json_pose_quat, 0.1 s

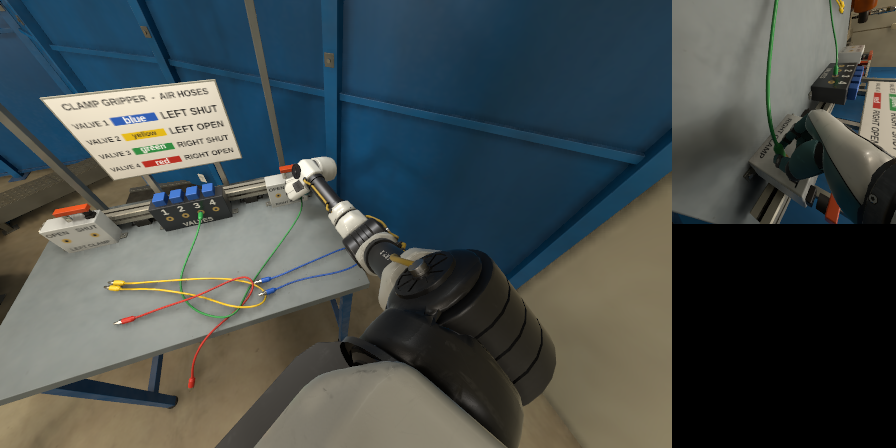R 608 -480 66, 50 -46 -74, 43 87 -25, 1, tips 16 36 123, 16 60 125, 7 45 63, -10 43 56, -22 42 51. Base. Head -48 49. Camera 43 -62 688, 44 -49 -76, -74 -67 0
{"arm": {"position": [0.608, -0.480, 0.066], "rotation": [0.307, 0.169, 0.916, -0.194], "gripper": 0.001, "thumb": [0.016, 0.036, 0.123], "index": [0.016, 0.060, 0.125], "middle": [0.007, 0.045, 0.063], "ring": [-0.010, 0.043, 0.056], "little": [-0.022, 0.042, 0.051]}, "base": [0.000, 0.000, 0.000], "head": [-0.839, 0.856]}

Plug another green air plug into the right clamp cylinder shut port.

{"arm": {"position": [0.614, -0.487, 0.069], "rotation": [0.309, 0.170, 0.915, -0.195], "gripper": 0.000, "thumb": [0.017, 0.066, 0.109], "index": [0.023, 0.025, 0.106], "little": [-0.021, 0.042, 0.051]}}
